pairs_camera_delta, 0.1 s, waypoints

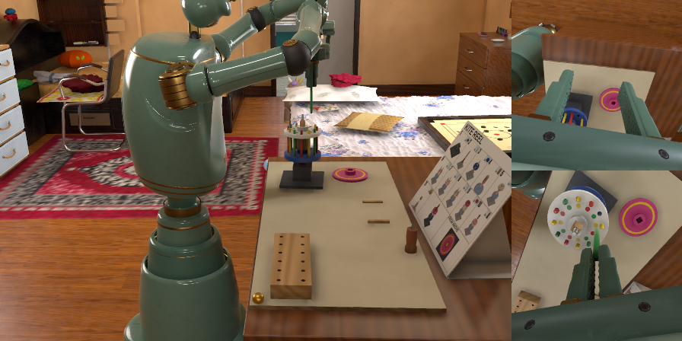R 176 -276 1845, 2 94 34, 77 -23 59, 6. L 226 -414 2099, 3 94 35, 98 3 -18, 52. Base. Camera 730, -3 -94 -35

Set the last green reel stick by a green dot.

R: position x=+3 y=+21 z=+18 rotation rx=+0.5 ry=-1.0 rz=-0.6 grip=-6 | L: position x=+0 y=+0 z=-1 rotation rx=+0.0 ry=+0.0 rz=+0.4 | base forward=+0 left=+1 turn_left=+0.0
